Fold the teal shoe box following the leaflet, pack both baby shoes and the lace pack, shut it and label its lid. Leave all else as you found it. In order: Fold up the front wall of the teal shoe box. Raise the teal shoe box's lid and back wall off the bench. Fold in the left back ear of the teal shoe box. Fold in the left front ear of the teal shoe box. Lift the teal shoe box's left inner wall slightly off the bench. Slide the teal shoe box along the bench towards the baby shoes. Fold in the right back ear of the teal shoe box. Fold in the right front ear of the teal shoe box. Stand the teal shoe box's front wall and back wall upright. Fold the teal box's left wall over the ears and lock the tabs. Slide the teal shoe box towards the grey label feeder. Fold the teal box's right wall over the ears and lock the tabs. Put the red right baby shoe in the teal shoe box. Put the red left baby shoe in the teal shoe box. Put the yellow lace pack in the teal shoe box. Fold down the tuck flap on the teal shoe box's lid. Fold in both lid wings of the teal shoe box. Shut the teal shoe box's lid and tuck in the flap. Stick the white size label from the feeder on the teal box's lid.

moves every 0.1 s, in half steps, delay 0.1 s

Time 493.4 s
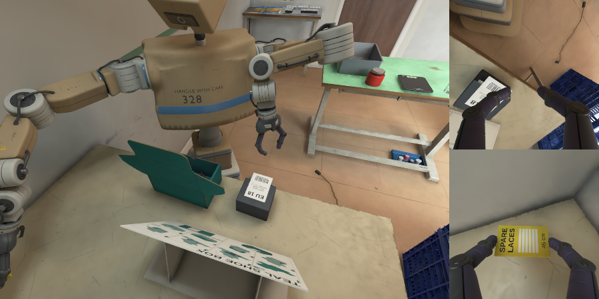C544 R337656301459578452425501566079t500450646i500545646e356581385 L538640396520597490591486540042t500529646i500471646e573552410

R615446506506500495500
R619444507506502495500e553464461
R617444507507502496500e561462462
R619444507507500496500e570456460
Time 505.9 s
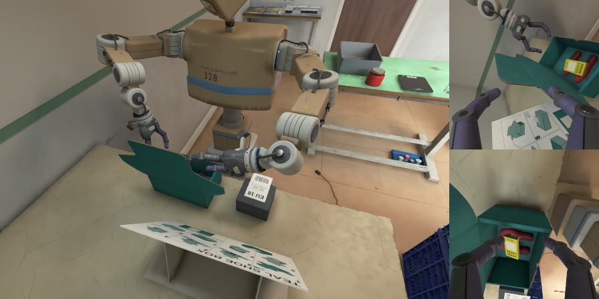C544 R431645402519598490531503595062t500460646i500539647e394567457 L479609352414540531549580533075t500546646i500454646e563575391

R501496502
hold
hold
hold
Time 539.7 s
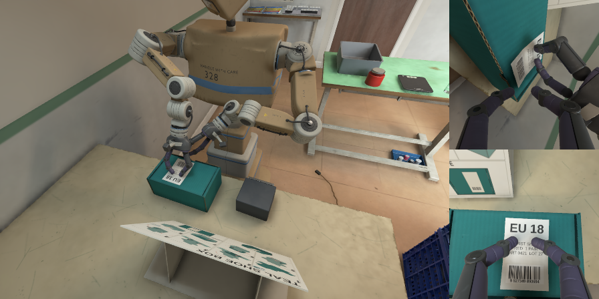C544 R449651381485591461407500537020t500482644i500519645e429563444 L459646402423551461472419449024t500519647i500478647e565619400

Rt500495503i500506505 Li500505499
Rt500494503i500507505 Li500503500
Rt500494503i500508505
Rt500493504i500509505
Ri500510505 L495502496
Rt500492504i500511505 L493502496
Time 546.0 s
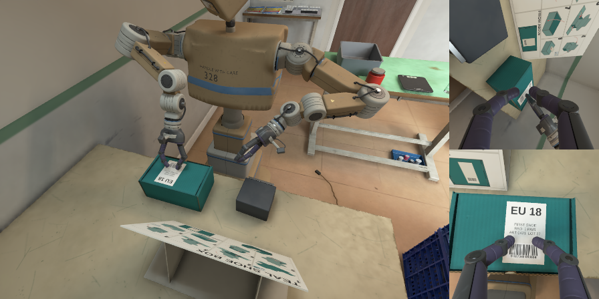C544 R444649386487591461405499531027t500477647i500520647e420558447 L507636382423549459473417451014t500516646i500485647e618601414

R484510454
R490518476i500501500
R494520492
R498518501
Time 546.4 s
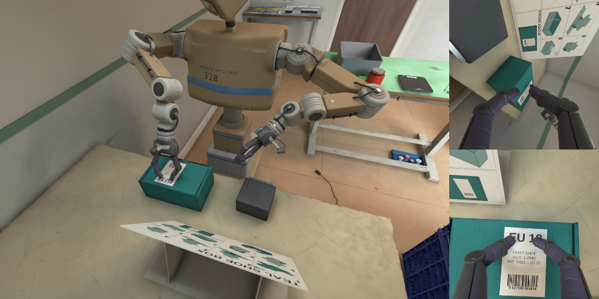C544 R440651376487591461405499531027t500478646i500521647e423563445 L507636382423549459473417451014t500516646i500485647e618601414

R495520503
Rt500498501
hold
hold
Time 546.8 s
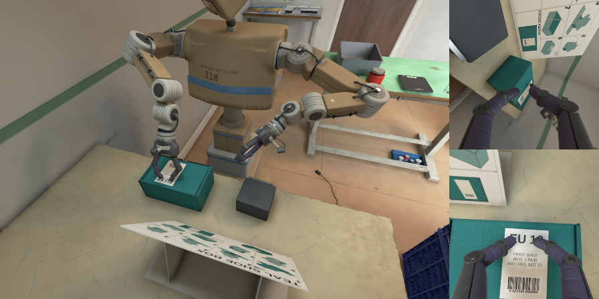C544 R440651375487591460405500530027t500479645i500522646e423563445 L507636383423549459473417451014t500516646i500485647e618601414

hold
R495514503t500487501i500511501 Lt500508500i500492500
R497508503t500477501i500520501 Lt500519500i500480500
R497498503t500474501i500524501 Lt500522500i500478500
R498484508t500476501i500524501
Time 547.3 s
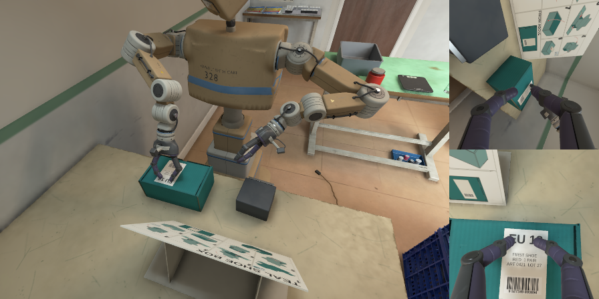C544 R440651375487591460405500530034t500474645i500525645e423563445 L507636382423549459473417451027t500523647i500479647e617601413

R489452524t500491500i500519501
R474424545501500502500t500505500i500503500e470436531
R443432560503500503500t500509500i500494500
R410458572505500506500t500508500i500491500
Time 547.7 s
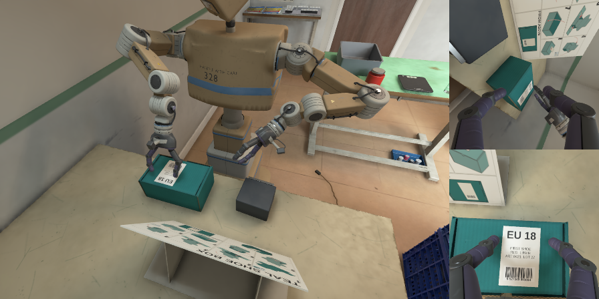C544 R438643379486591461405499530078t500453646i500548647e419556448 L507636382423549459473417451059t500539646i500463647e618601414

R391476574507500506500i500493500
R386478577507500506500
R388476578507500506500
R397478574507502506500
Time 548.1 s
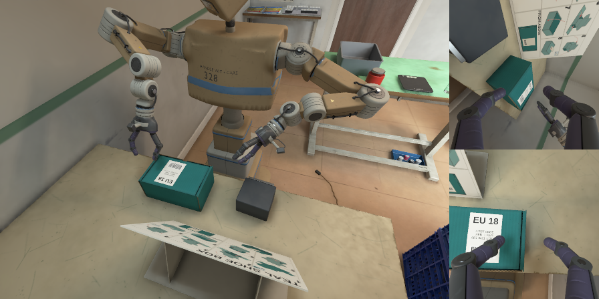C544 R418637393483592464405494530062t500461646i500539647e403548459 L507636382423549459473417451059t500539646i500463647e618601414

R436486548
hold
R497498503
hold
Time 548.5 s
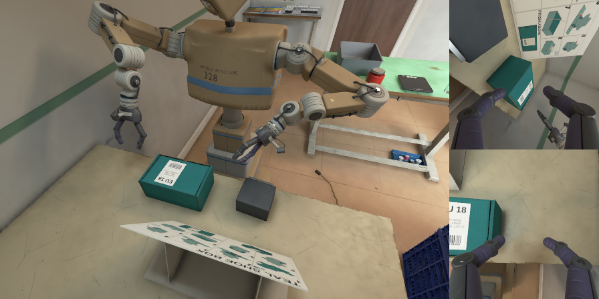C544 R404634403481592466405491530061t500461646i500539647e393546469 L507636383423549459473417451059t500539646i500463647e618601414

hold
hold
L499496504
L498496506
hold
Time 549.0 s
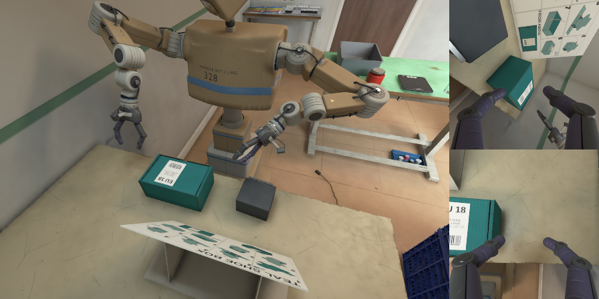C544 R404634403480592466405491531061t500461646i500539647e393546468 L507636382423549459473417451059t500539646i500463647e618601414

L501496504
hold
hold
hold
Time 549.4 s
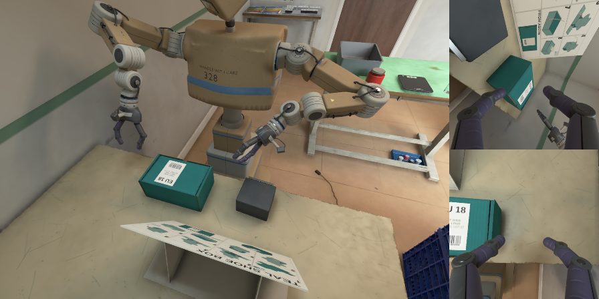C544 R404634403480592466405491531061t500461646i500539647e393546468 L507636383423549459473417451059t500539646i500463647e618600414

hold
hold
hold
hold
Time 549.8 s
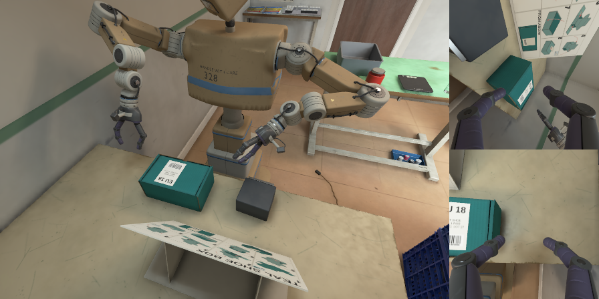C544 R404634403480592466405491531061t500461646i500539647e393546468 L507636383423549459473417451059t500539646i500463647e618600414

hold
hold
hold
hold
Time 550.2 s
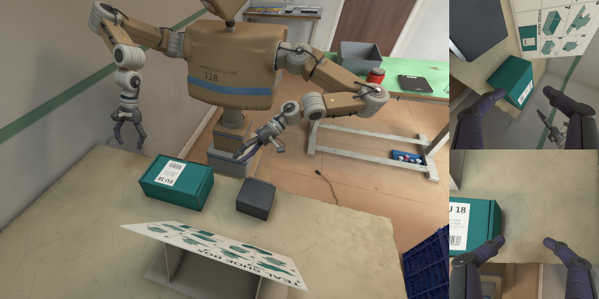C544 R404634403480592466405491531061t500461646i500539647e393546468 L507636383423549459473417451059t500539646i500463647e618600414

done
